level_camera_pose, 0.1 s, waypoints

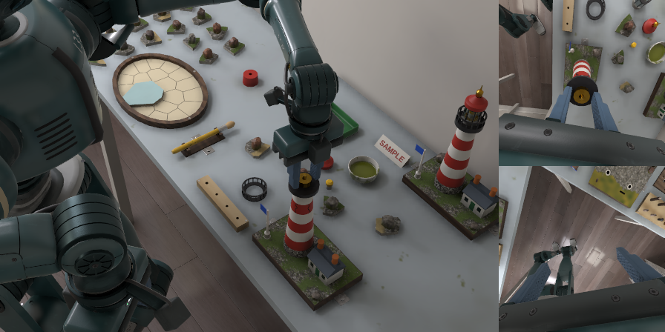R -151 674 345, 0 100 0, -26 0 -97, 110. L 93 820 735, 0 100 1, 88 0 48, 33. Base. Camera 1850, 0 73 68, 100 1 0
R462668336500600500474500403110 L523705434500600501588500548033 B500500500

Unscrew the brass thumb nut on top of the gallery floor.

L523705434500600501586500551014
